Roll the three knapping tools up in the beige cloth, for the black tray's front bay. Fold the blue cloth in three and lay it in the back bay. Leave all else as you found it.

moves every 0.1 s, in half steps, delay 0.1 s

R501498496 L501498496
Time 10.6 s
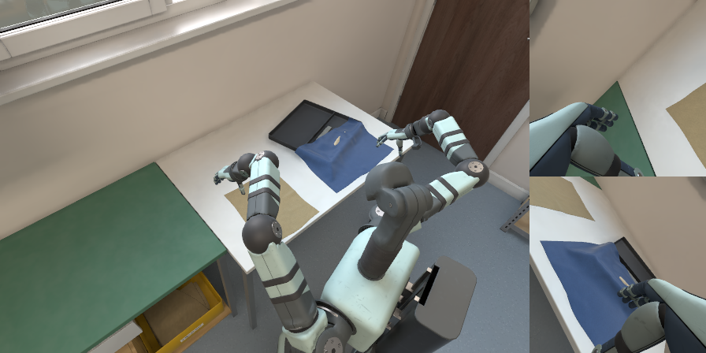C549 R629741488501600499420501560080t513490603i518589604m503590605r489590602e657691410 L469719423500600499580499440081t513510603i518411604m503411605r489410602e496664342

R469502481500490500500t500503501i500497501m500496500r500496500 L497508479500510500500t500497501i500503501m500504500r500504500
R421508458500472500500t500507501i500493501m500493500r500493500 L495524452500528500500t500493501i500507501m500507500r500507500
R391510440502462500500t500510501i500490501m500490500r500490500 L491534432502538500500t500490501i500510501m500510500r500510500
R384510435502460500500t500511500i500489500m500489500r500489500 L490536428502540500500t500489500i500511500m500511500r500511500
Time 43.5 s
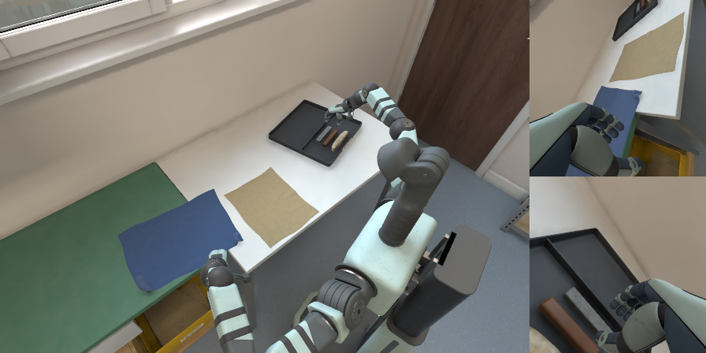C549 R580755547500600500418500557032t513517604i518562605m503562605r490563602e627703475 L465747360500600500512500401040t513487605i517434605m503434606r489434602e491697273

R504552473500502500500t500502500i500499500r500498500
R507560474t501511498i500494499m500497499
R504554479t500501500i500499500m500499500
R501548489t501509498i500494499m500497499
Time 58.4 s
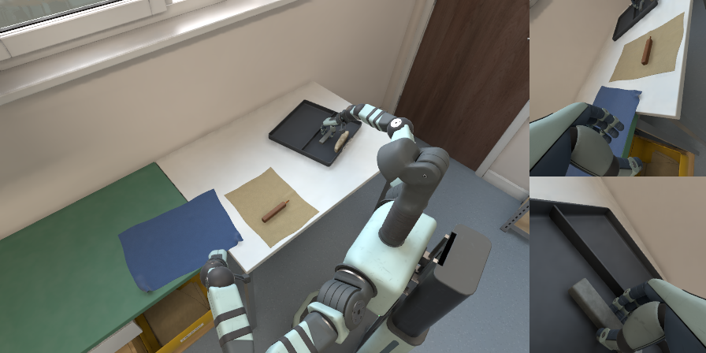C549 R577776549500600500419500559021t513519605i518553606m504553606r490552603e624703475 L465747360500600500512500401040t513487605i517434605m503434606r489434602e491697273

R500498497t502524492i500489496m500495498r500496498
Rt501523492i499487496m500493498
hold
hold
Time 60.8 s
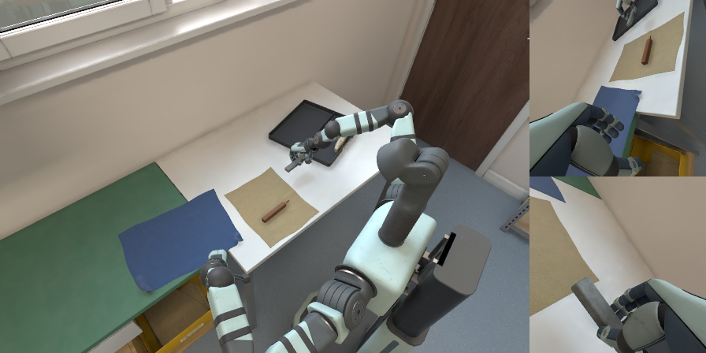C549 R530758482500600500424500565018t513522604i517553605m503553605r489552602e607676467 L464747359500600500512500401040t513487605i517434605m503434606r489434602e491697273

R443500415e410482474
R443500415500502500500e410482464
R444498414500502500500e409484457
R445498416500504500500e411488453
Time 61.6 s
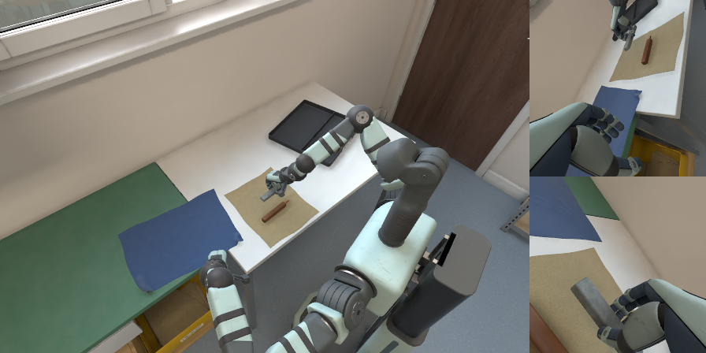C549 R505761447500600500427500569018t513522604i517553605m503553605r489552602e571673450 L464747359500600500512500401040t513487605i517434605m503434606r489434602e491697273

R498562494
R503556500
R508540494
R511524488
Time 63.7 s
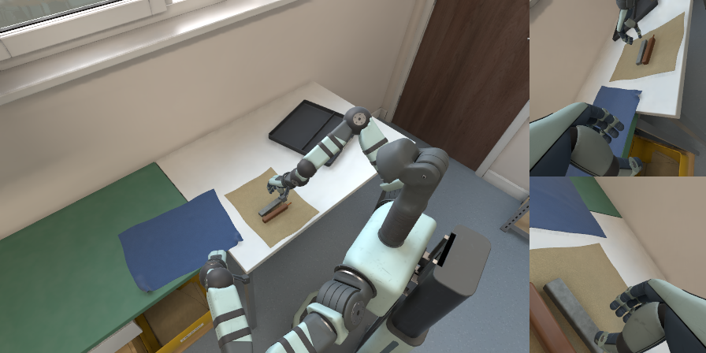C549 R513763453500600500427500568032t513517604i517561606m503561606r489562603e580672456 L464747359500600500512500401040t513487605i517434605m503434606r489434602e491697273

R586490595500494500500
R587490597502496499500e628524551
R587488597502496499500i501500500
R589490595500494500500
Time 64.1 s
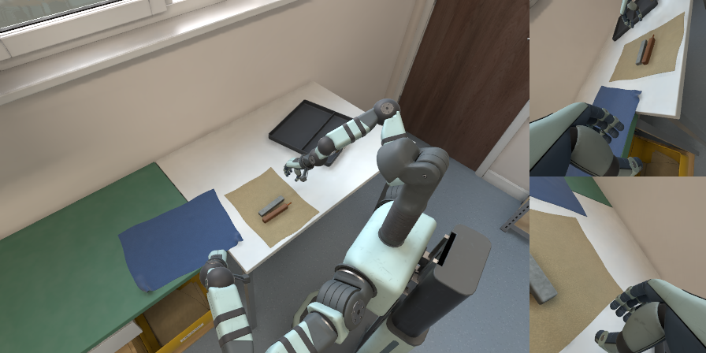C549 R532761474500600500424500565031t513517604i517561606m503561606r489562603e609677468 L464747359500600500512500401040t513487605i517434605m503434606r489434602e491697273

R589490595500494500500
R587490597502494499500
R587488597502496499500
R588488594502496499500e585562494
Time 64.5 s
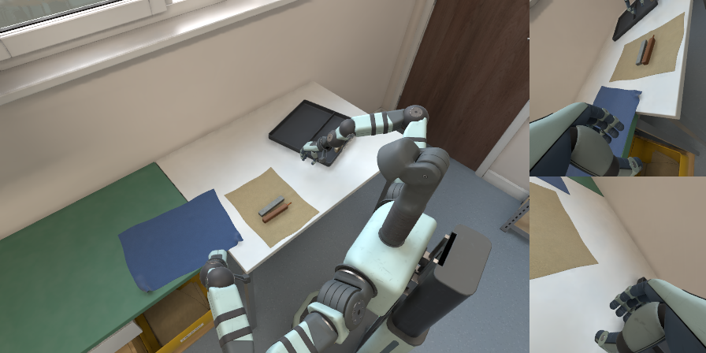C549 R551759495499600500421500561031t513517604i518561606m503562606r489562603e635688469 L465747359500600500512500401040t513487605i517434605m503434606r489434602e491697273

R588490594502494499500
R588490594500494497500
R588490594500494497500e529538495
R586490592500494500500e514528499
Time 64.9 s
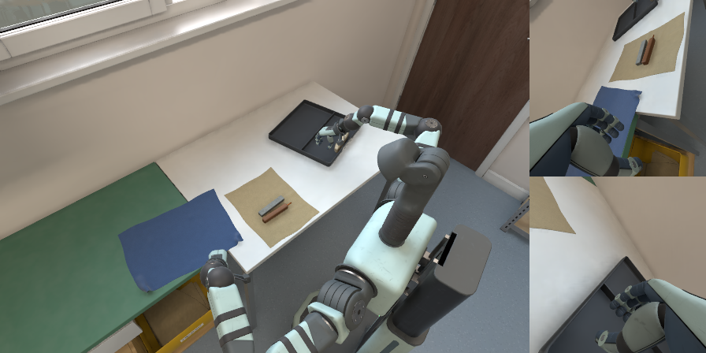C549 R569757516500600500418500558031t513517604i518561606m503562606r489562603e647700467 L465747360500600500512500401040t513487605i517434605m503434606r489434602e491697273

R586490592500496500500e503508500
R586488592502496499500
R585488591502494499500
R579490586502494499500
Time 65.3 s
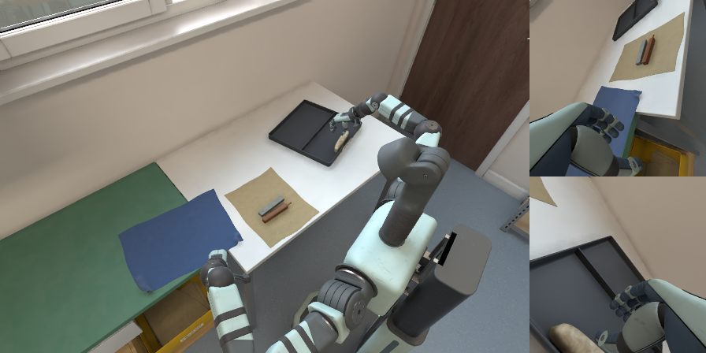C549 R588755537500600499416500554031t513517604i518561606m503562606r489562603e644698468 L465747360500600500512500401040t513487605i517434605m503434606r489434602e491697273

R548492554
hold
hold
hold
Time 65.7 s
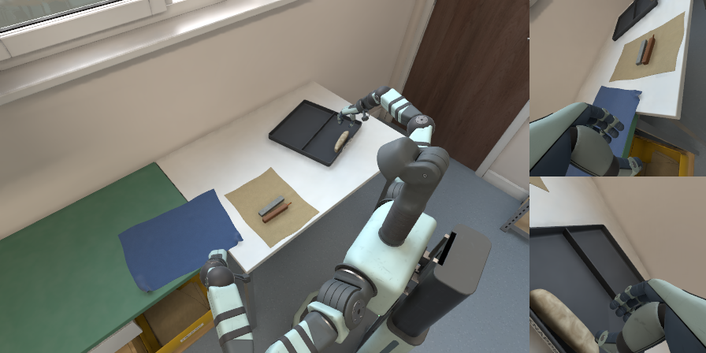C549 R594754544500600500415500553031t513517604i518561606m503562606r489562603e640696470 L465747360500600500512500401040t513487605i517434605m503434606r489434602e491697273

hold
hold
R490524485500496500500t500497501i500503500m500503500r500503500
R482548474500494500500t500493501i500507500m500507500r500507500
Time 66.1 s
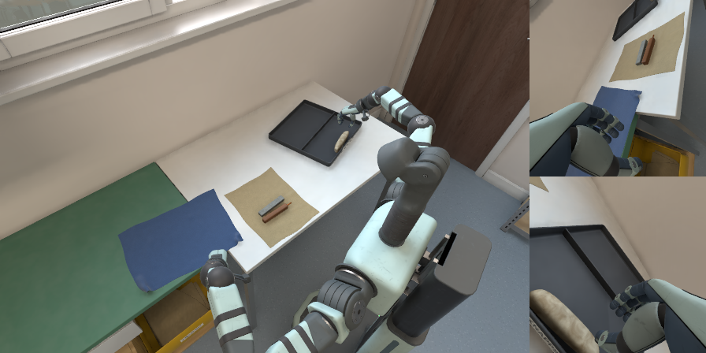C549 R593757543500600500415500552032t513517604i518562606m503562606r489562603e640697470 L465747360500600500512500401040t513487605i517434605m503434606r489434602e491697273

R484556477500494500500t500493500
R489552486
R492544493
R493536498501500502500
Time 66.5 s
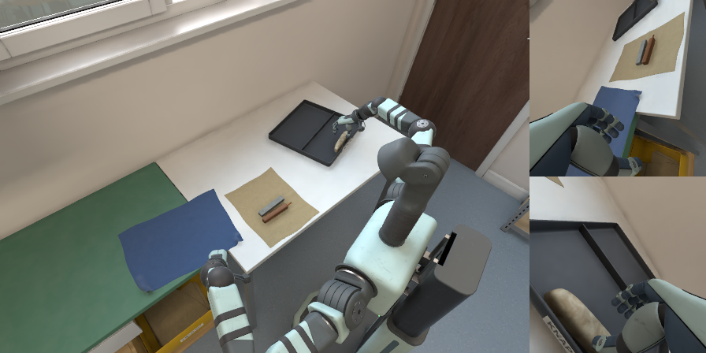C549 R591768540500600500413501550045t513510604i518568606m503568606r489569603e642701470 L465747360500600500512500401040t513487605i517434605m503434606r489434602e491697273

R494530499
R496524501
R497512500
hold
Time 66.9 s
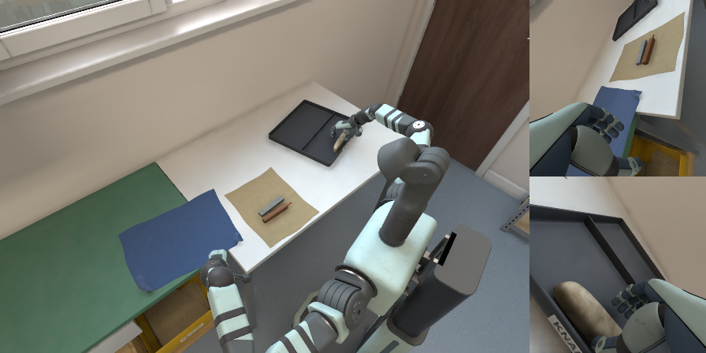C549 R590774540500600500413500550046t513509604i518568606m503568606r489569603e641703471 L465747360500600500512500401040t513487605i517434605m503434606r489434602e491697273

Rt500501500
hold
Rt500503500i500498500m500498500r500498500
Rt500506500i500495500m500494500r500495500
R503498498t500501500
R505498496i500495500m500494500r500494499
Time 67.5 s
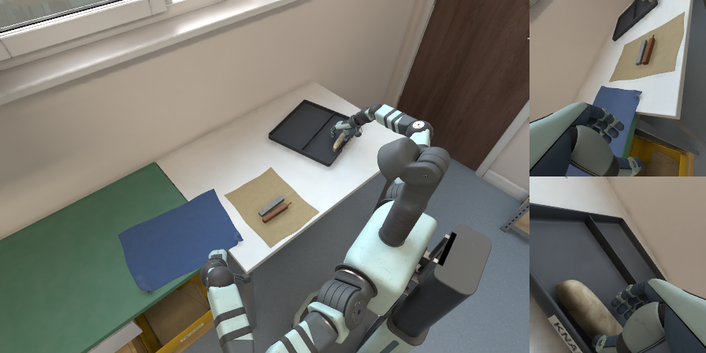C549 R590774540500600500413500550039t513513604i518564606m503564606r489565603e641703471 L465747360500600500512500401040t513487605i517434605m503434606r489434602e491697273

R505498496i500494500m500494500r500494499
R505498496i500494500m500494500r500494500
R505498496i500494500m500494500r500495500
R505498496i500494500m500494500r500495500
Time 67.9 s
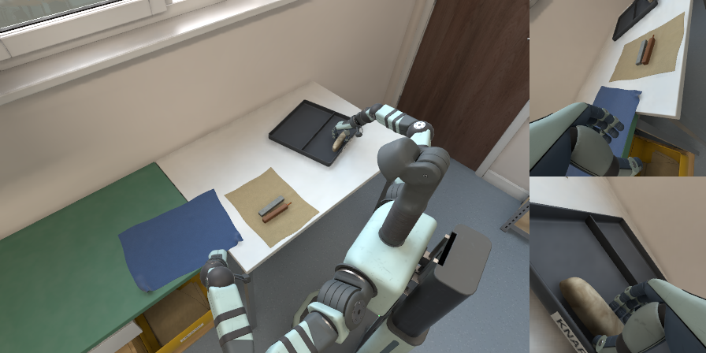C549 R590774540500600500413500550034t513511604i518558606m503557606r489558602e642703470 L465747360500600500512500401040t513487605i517434605m503434606r489434602e491697273

R505498496i500494500m500494500r500495500
Ri500494499m500494499r500495500
Ri500493499m500494499r500495500
R502498496i500494499m500494499r500495500
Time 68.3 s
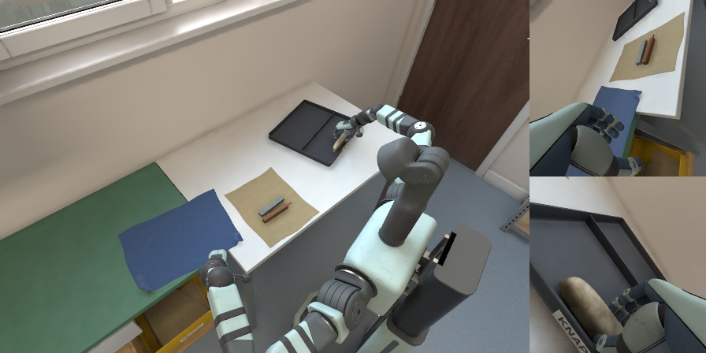C549 R591774540500600500413500550026t513512604i518551605m503551605r489552602e642703470 L465747360500600500512500401040t513487605i517434605m503434606r489434602e491697273

Ri500497500m500495500r500495500
Rt500507500i499499500m501500500r500494500
Rt501517498i499496498m501499499
R503494498t502525495i499491496m501497497
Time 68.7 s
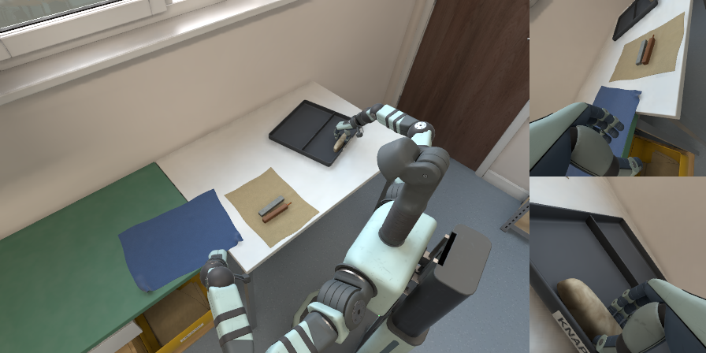C549 R591774539500600500413500550024t513513605i518550605m504549605r489547602e643703470 L465747360500600500512500401040t513487605i517434605m503434606r489434602e491697273

R502468499t502526494i499488495m500494497r501496498
R498438497t501525494i499485495m500491497r501494498
R492426486m500491497
R480432472r501496498
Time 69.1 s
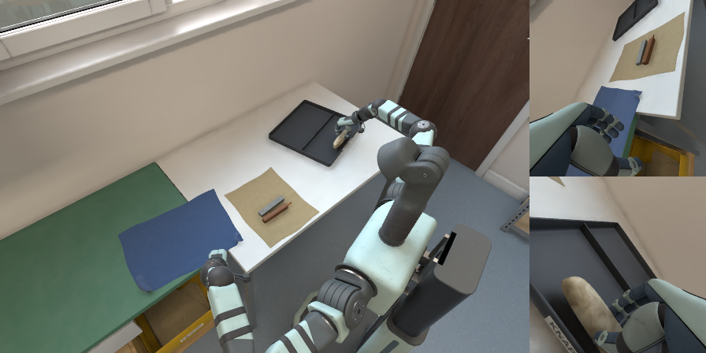C549 R590764539500600500413500550021t514515605i516549606m503548605r489545602e644700469 L465747360500600500512500401040t513487605i517434605m503434606r489434602e491697273

R460454450500504500500t500525493r501496498
R442476431500506500500
R436490423500506500500r500498499
R433496423500506500500
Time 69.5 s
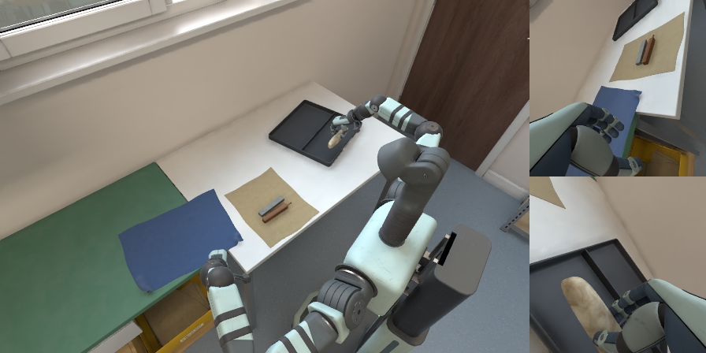C549 R579758525500600500415500553021t514515605i516549606m503548606r489545602e648702467 L465747360500600500512500401040t513487605i517434605m503434606r489434602e491697273

R434498420500506500500
R434498420498506501500e488488504
R432498421498506501500e478476507
R432498421500506500500
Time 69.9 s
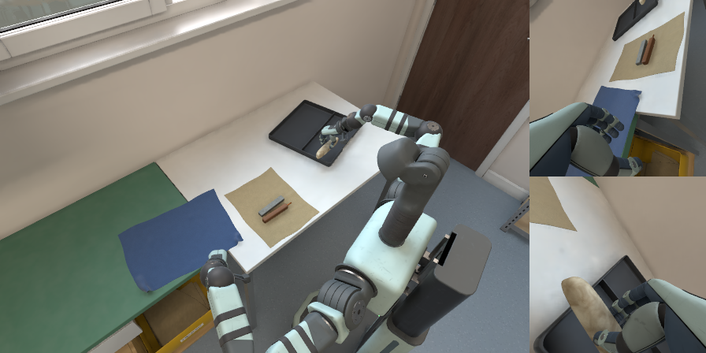C549 R564758508500600500418500557021t514515605i516549606m503548606r489546602e646699468 L465747360500600500512500401040t513487605i517434605m503434606r489434602e491697273

R432496421500506500500
R432498421498506501500t499525493i501485494
R432498421498506501500
R434498420498506501500
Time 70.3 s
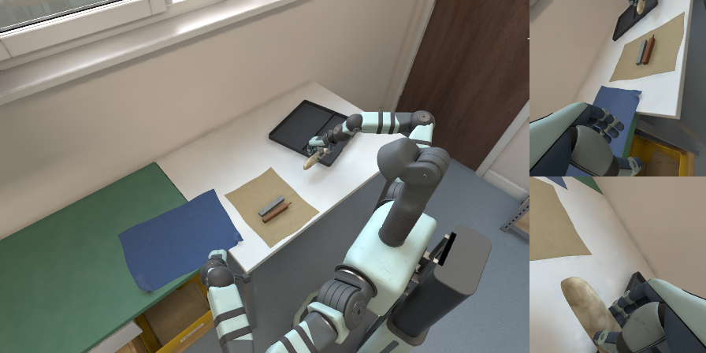C549 R549758491500600500421500561021t513515605i519549606m503548606r489546602e633687470 L465747360500600500512500401040t513487605i517434605m503434606r489434602e491697273

R434498420
R434498420501506502500t499525493i498487494
R433498423501506502500e396462488
R433498423498506501500
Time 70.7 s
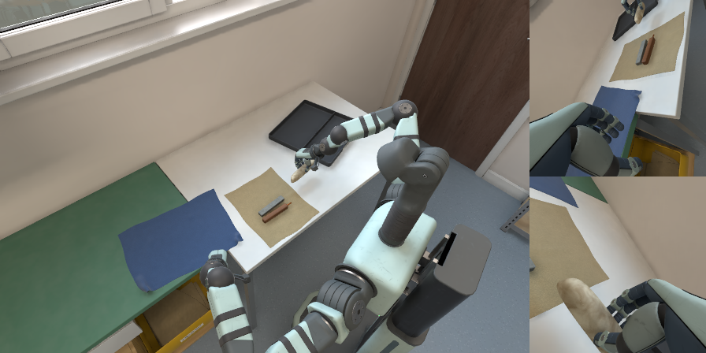C549 R534758474500600501423500564021t512515605i519548605m503548606r489546602e612677468 L464747359500600500512500401040t513487605i517434605m503434606r489434602e491697273

R435500422498506501500
R435498422498506501500
R435498422498506501500
R435500422500506500500
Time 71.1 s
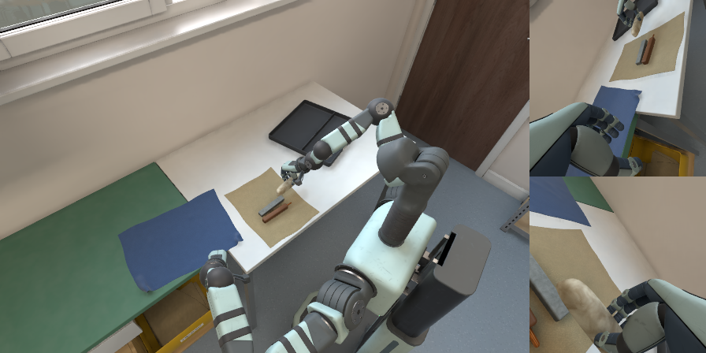C549 R519758457500600500426500568021t512515605i519548605m503548606r489547602e589670459 L464747359500600500512500401040t513487605i517434605m503434606r489434602e491697273

R439504423500506500500e404500444
R444514430498506501500
R464536455498504501500t502526493
R486552483
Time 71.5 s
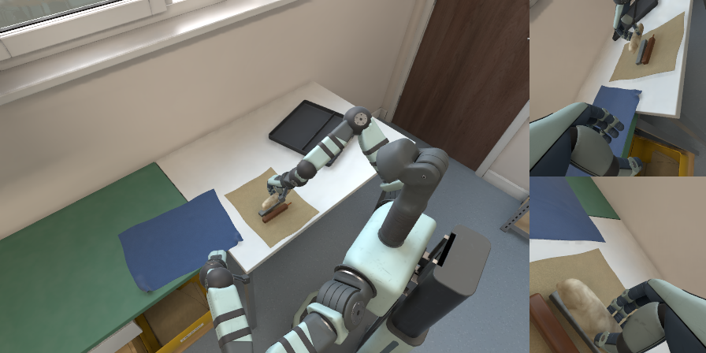C549 R506762443500600500429500571021t512515605i519548605m503548606r489547602e570672448 L464747359500600500512500401040t513487605i517434605m503434606r489434602e491697273

R499548498
R503532500
R502514499
hold
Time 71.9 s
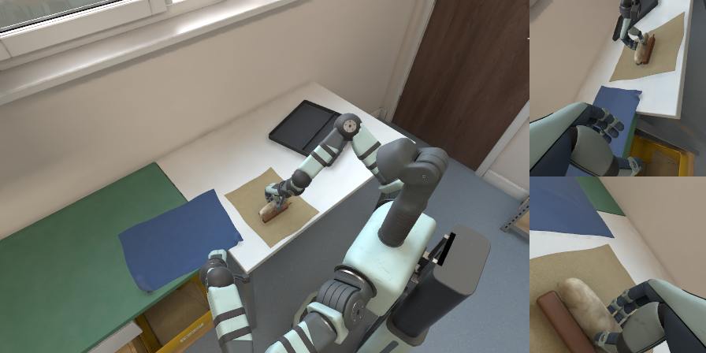C549 R506770442500600500429500571021t512515605i519548605m503548606r489546602e566676448 L464747359500600500512500401040t513487605i517434605m503434606r489434602e491697273

R503500500
hold
Rt501520496i498491497m500494497r501497499 Lt500498500i500502500m500502500r500502500
R503498500t500507499i499497499m500498499r500499500 Li500501500m500501500r500504500
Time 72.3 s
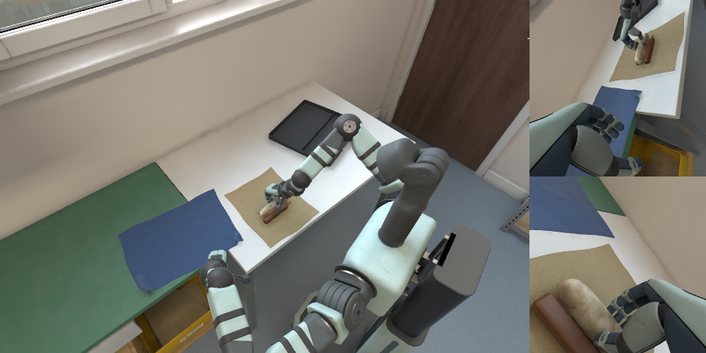C549 R506770442500600500429500571021t512515605i519548605m503548606r489546602e566676448 L464747359500600500512500401040t513487605i517434605m503435606r489434602e491697273

R503494500t500499500i500501500m500501500r500501500 L503496500t501489498i500505499m500503499
R503494500 Lt500499500i500501500m500502500r500501500
R503494500i501501500m500501500r500501500 L503494500t500497500i500502500r500501500
R503494500t500499500m500501500r500502500 Lt501487497i500508499m500505499
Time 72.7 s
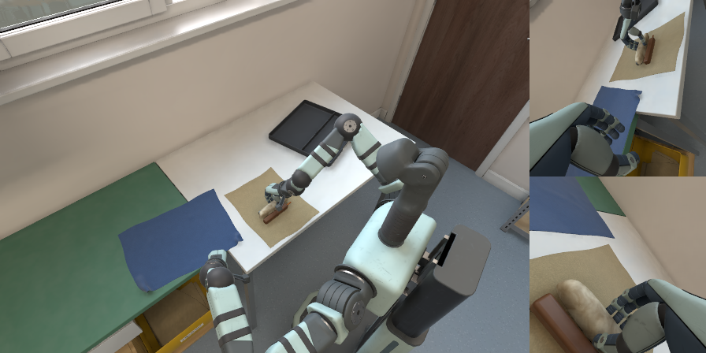C549 R506769442500600500429500571024t512513605i519550605m503549606r489547602e567676448 L464747359500600500512500401033t513482604i517437605m503437605r489437602e491697273

R503492500t500497500i500503500m500503500r500504500 L507496502t500501500i500501500m500501500
R503476500t500496500i500509500m500508500r500508500 L520504512500508500500
R504458499i499513500m500513500r500513500 L534510524500516500500
R507450499500494500500t500495500i499514500m500514500r500515500 L544510529500518500500
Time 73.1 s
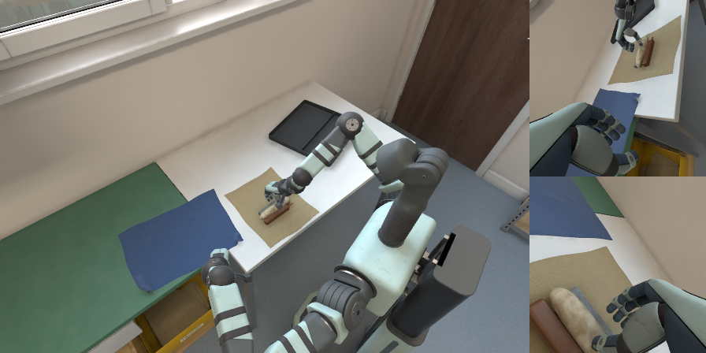C549 R506764442500600500429500571034t512510605i519557605m503556606r489555602e569672448 L468748362500600500506500400031t513482604i517439605m503439605r489438602e490695274

R512450498500486500500t500497500i499510500m500511500r500512500 L547508529500518500500
R516462498500470500500t500499500i499506500r500508500e548488528 L545506531500518500500
R517474496500454500500t500502500e559502545 L544506529500518500500
R519482498500446500500t500503500 L542506530500516500500
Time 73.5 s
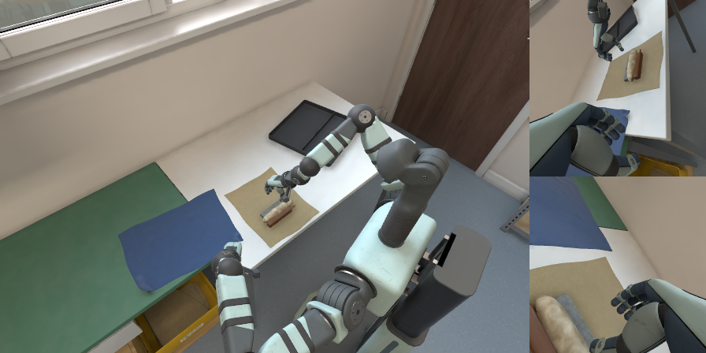C549 R509756442500600500415500553047t512508605i518567605m503567606r489567602e580669453 L477749368500600499492499400032t513483604i517438605m503438605r489438602e488691279

R520484497501444502500t500503500 L542506530500516500500
R521486494503446500500 L544506529503518500500
R522486493502446499500 L544506529503518500500
R524488491499446498500 L542506528500518500500
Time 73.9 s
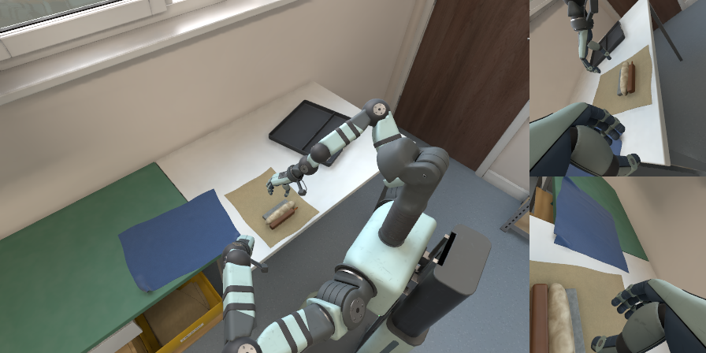C549 R513753440500600501401500514044t512510605i518568605m503567606r489568602e593671462 L486751375500600500479500402032t513483604i517438605m503438605r489438602e486688285

R528492493500446500500 L544506529500518500500
R540496486500446500500 L544506529500518500500
R554498475500446500500e549522520 L542506528500518500500
R561504467502446499500e546524519 L542506528502518499500
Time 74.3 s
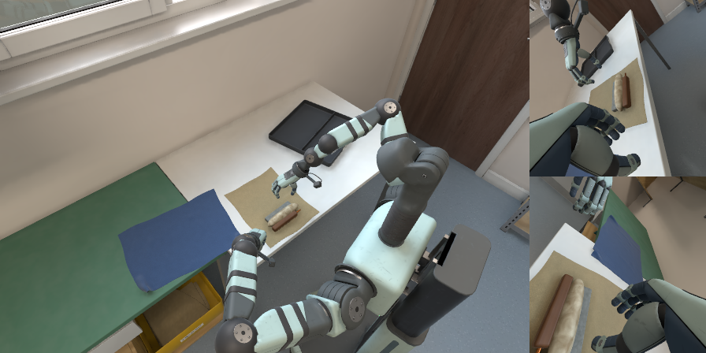C549 R521752437500600500404500473044t512510605i518568605m503567606r489568602e605676467 L495753382500600500466500406032t513483604i517438605m503438605r489438602e483683293

R564508464502446499500e540520514 L544506529502518499500
R565512463500446500500 L541508529500518500500
R562512466500450500500 L538506526500516500500
R539506479499470498500 L525504516
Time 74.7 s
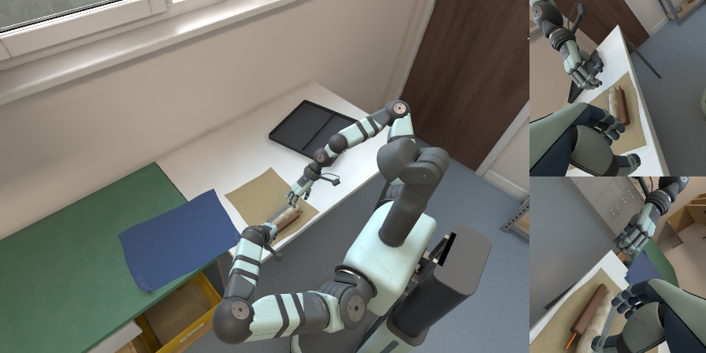C549 R535754429499600500422499437044t512510605i518568605m503567606r489568602e613679469 L504754388500600500453500411032t513483604i517438605m503438605r489438602e482680303

hold
R500500497502498499500
hold
L500498497500502500500
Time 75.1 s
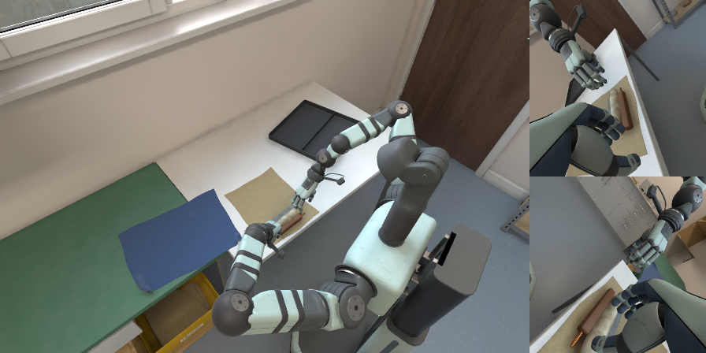C549 R536754428500600500426500433044t512510605i518568605m503567606r489568602e613679469 L505755389500600500453500412032t513483604i517438605m503438605r489438602e481680304

L502498499
hold
hold
R502498499
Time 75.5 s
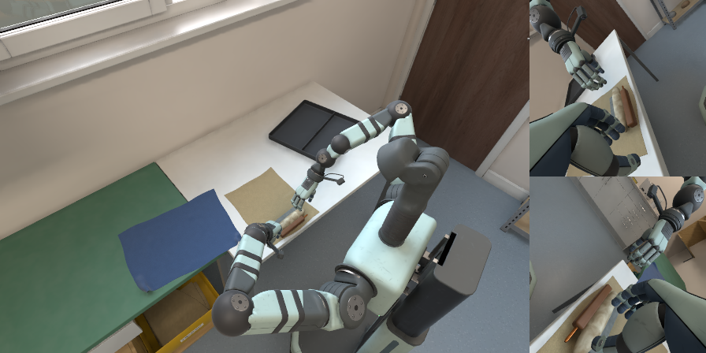C549 R536754428500600500425500433044t512510605i518568605m503567606r489568602e613679469 L505754389500600500452500412032t513483604i517438605m503438605r489438602e481680304

B500501498
B502504488
B505510471
B507515454
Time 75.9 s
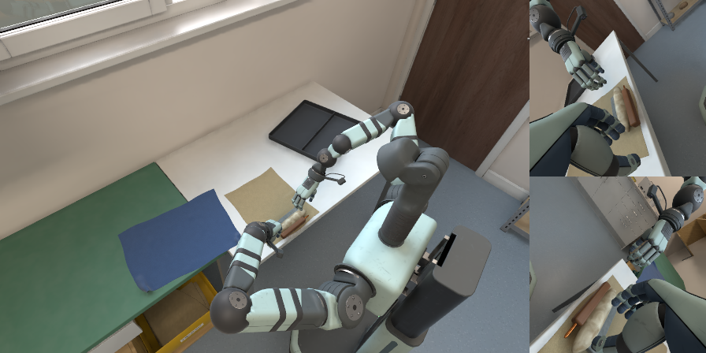C549 R538754429500600500423500437044t512510605i518568605m503567606r489568602e617679467 L505754392500600500448500414032t513483604i517438605m503438605r489438602e477680308

B508518445
B508519445
B507516454
B505510469
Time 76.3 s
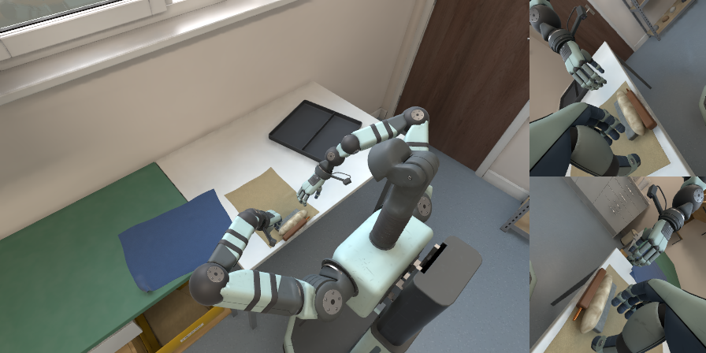C549 R543754433500600500413500450044t512510605i518568605m503567606r489568602e627679458 L505755401500600500435500424032t513483604i517438605m503438605r489438602e465680323

hold
L504498501
hold
hold
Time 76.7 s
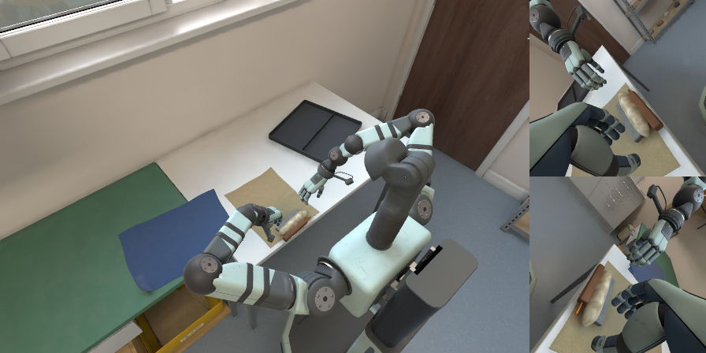C549 R544754434500600500412500452044t512510605i518568605m503567606r489568602e629679457 L505754403500600500434500425032t513483604i517438605m503438605r489438602e463680326

hold
R501502493500498500500i500499500m500499500r501499500 L504500495500502500500
R508510468500486500500t500504500i500496500m500495500r501496500 L529508482500514500500
R515518440500472500500t500505500i500495500r500495500 L555516467500528500500
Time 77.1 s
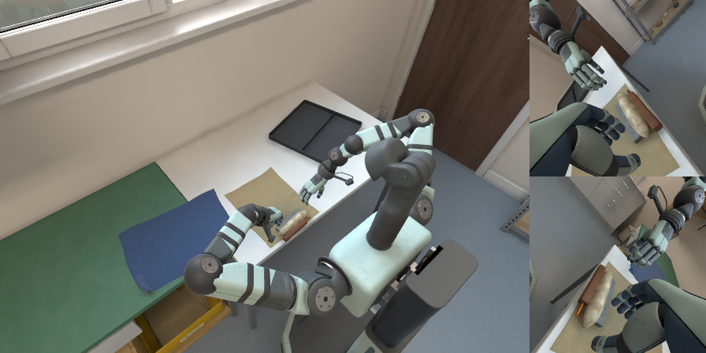C549 R545755431500600500415500448043t512511605i518567605m503566606r490567602e628679457 L508755401500600500431500428032t513483604i517438605m503438605r489438602e463680326

R517524427500466500500i500495500r500495500 L565520460500536500500
R518528430500468500500t500501500i500499500 L562522460500534500500
R512534446500476500500t501509498i499495499m500496499 L548532469500526500500
R509544463500484500500t500501500i500499500m500499500 L532542479500516500500
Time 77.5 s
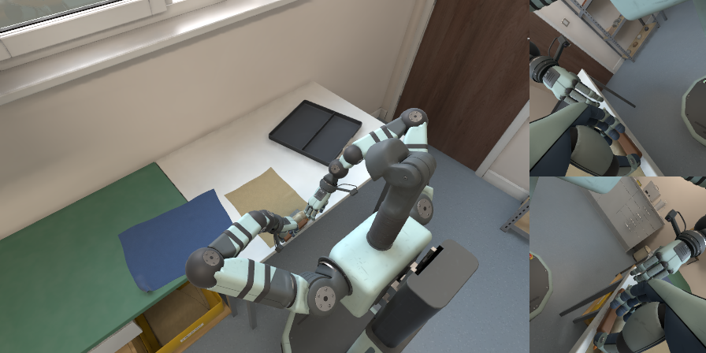C549 R548761417500600501429500430034t513516605i518562605m503562606r490562602e621680459 L520761394500600500415500447032t513483604i517438605m503438605r489438602e463680331

R505550481t500504499i500497499m500499499 L516550490500508500500
R505552494t500498500i500501500m500501500 L507552495
R500548500t500499500m500501500 L500548500
R496540505 L496540505
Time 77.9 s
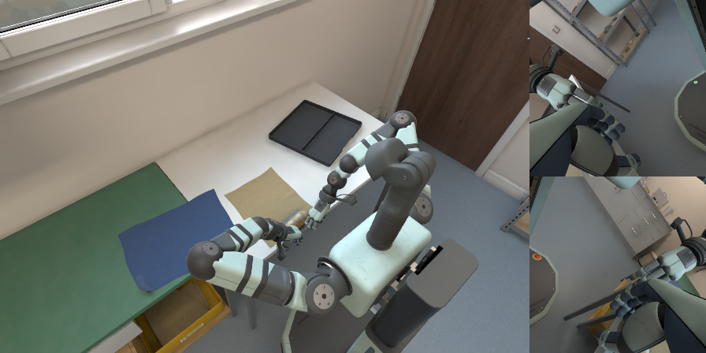C549 R549773415500600500431500428030t513518604i518561605m503561605r490562602e615685462 L522772393500600500414500450032t513483604i517438605m503438605r489438602e462686338

R491522511 L491524511
R488506516e495512503 L488506516e496514505
R486500517 L486498517500498500500e498508503
R488498516500502500500 L485498519500496500500
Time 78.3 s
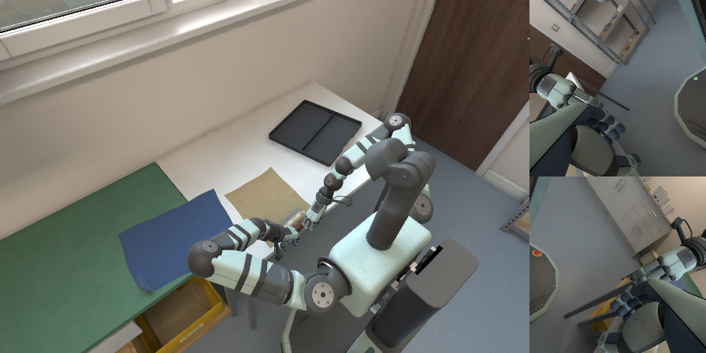C549 R546776418500600500431500428031t513517604i517561605m503561605r490562602e613688463 L519775396500600500414500449032t513483604i517438605m503438605r489438602e461689339

R488498516500504500500 L487500520
R488500516 L487500520502498501500
R488500516500502500500 L485498519500496500500
R489498514500504500500 L486498517
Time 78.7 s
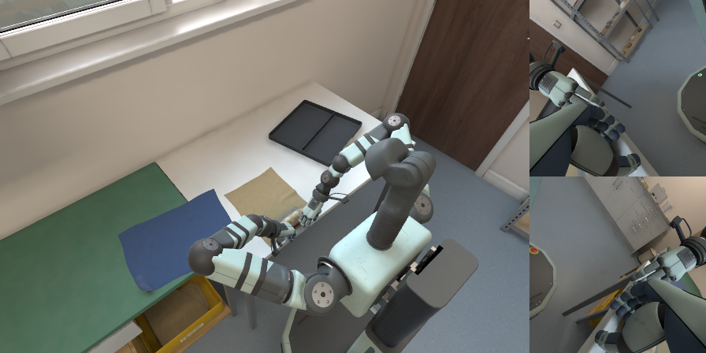C549 R543776422500600500429500429031t513517604i517561605m503561605r490562602e612688463 L516775401500600500415500447032t513483604i517438605m503438605r489438602e461689341

R494498508 L493500509
hold
L501498498
L501498498
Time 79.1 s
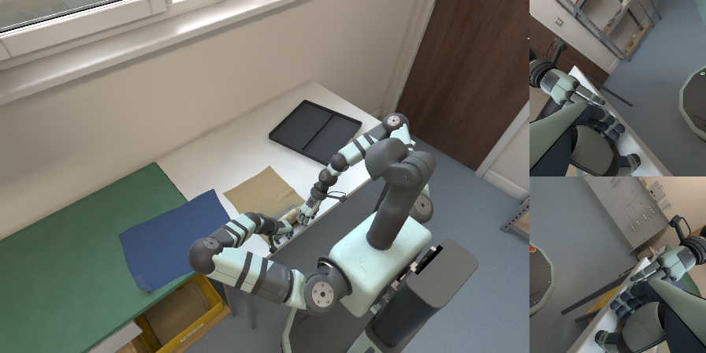C549 R542776423500600500428500430031t513517604i517561605m503561605r490562602e612688463 L515775402500600500415500447032t513483604i517438605m503438605r489438602e461689342

hold
hold
hold
hold
